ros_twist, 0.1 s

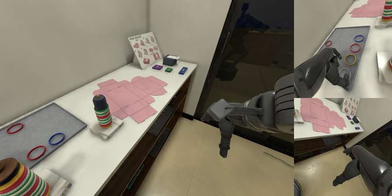R 390 -194 978, 0 0 -100, 100 0 0, 96, tips 15 -12 123, 21 106 124, 4 106 125, -13 107 122, -28 104 102. L 313 499 874, 4 -23 -97, -98 -22 2, 38, tips 15 -11 113, 15 -83 114, 6 -44 74, -10 -40 66, -21 -39 59. Base. Camera 174 1 1267, 80 0 -60, 0 -100 0

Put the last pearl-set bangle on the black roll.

right_twist: {linear: {x: 0.000, y: 0.000, z: 0.000}, angular: {x: 0.00, y: 0.00, z: 0.00}}
right_gripper: {position: 0.096}
right_thumb: {thumb_x: 0.000, thumb_y: 0.000, thumb_z: 0.000}
right_index: {index_x: 0.000, index_y: 0.000, index_z: 0.000}
right_middle: {middle_x: 0.000, middle_y: 0.000, middle_z: 0.000}
right_ring: {ring_x: 0.000, ring_y: 0.000, ring_z: 0.000}
right_little: {little_x: 0.000, little_y: 0.000, little_z: 0.000}
left_twist: {linear: {x: -0.039, y: 0.044, z: -0.103}, angular: {x: 0.14, y: 0.02, z: 0.11}}
left_gripper: {position: 0.038}
left_thumb: {thumb_x: 0.000, thumb_y: 0.000, thumb_z: 0.000}
left_index: {index_x: 0.000, index_y: 0.000, index_z: 0.000}
left_middle: {middle_x: 0.000, middle_y: 0.000, middle_z: 0.000}
left_ring: {ring_x: 0.000, ring_y: 0.000, ring_z: 0.000}
left_little: {little_x: 0.000, little_y: 0.000, little_z: 0.000}
cmd_vel: {linear: {x: 0.000, y: 0.000}, angular: {z: 0.00}}
